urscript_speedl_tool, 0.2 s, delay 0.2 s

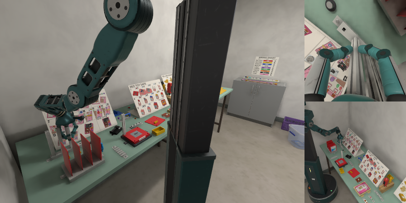R -470 471 671, 0 100 0, -47 0 -88, 15, tips 0 -15 152, 14 8 152, -14 8 153. Base. Camera 559, 0 35 94, 100 -1 0

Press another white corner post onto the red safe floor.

speedl(in_tool([0.003, 0.004, -0.018, 0.00, 0.00, 0.00]), a=5)
rq_move(255)
set_thumb([0.000, 0.000, 0.000])
set_index([0.000, 0.000, 0.000])
set_middle([0.000, 0.000, 0.000])
set_base([0.000, 0.000, 0.00])
